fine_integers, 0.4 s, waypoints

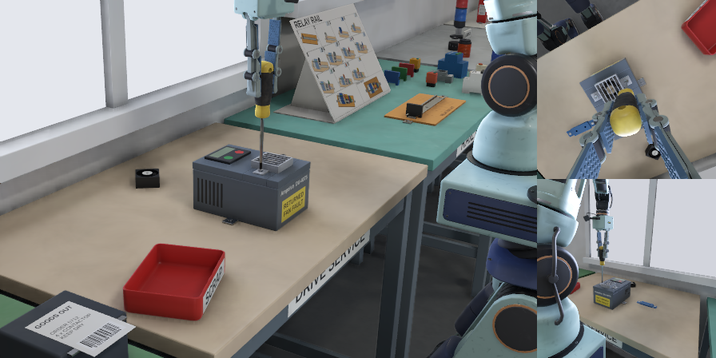R 431 200 272, 0 0 -100, 17 99 0, 30. Base. Camera -253 1296 593, 48 -80 -36, -85 -53 3
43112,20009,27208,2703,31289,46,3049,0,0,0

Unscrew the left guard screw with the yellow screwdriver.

43124,19846,28061,5318,30969,-8,2231,0,15,-1
